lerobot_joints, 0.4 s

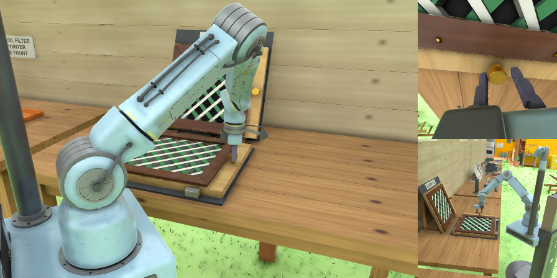R joints 3 50 41 103 -60 52 -102, 532 219 64, 0 1 -100, 49 87 1, 39. Torso joints 516. Base. Camera -24 -606 524, 45 81 -37, 87 -49 0
{"j1.pos": 2.7, "j2.pos": 50.3, "j3.pos": 41.4, "j4.pos": 102.7, "j5.pos": -59.6, "j6.pos": 52.2, "j7.pos": -102.0, "grip.pos": 54, "t1.pos": 516.4, "forward.pos": 0.0, "left.pos": 0.0, "turn_left.pos": 0.0}

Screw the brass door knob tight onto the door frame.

{"j1.pos": 2.4, "j2.pos": 50.4, "j3.pos": 41.3, "j4.pos": 102.4, "j5.pos": -59.6, "j6.pos": 52.4, "j7.pos": -102.0, "grip.pos": 0, "t1.pos": 516.3, "forward.pos": -0.1, "left.pos": 0.1, "turn_left.pos": 0.0}
